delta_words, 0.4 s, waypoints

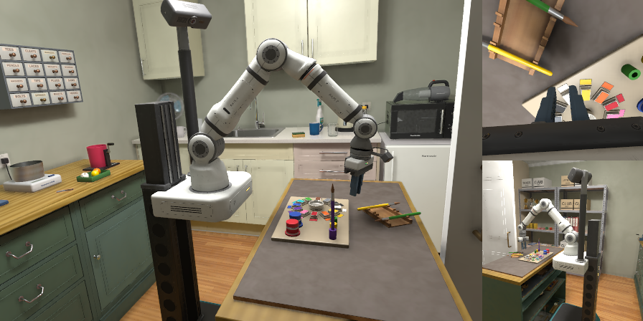R 364 380 994, -9 99 8, -72 -1 -69, 18. Base. Camera 486, -2 24 97, 100 7 0

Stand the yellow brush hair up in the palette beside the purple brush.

R right 41 down 5 away 20 tipaway 9 ccw 27 tipleft 13
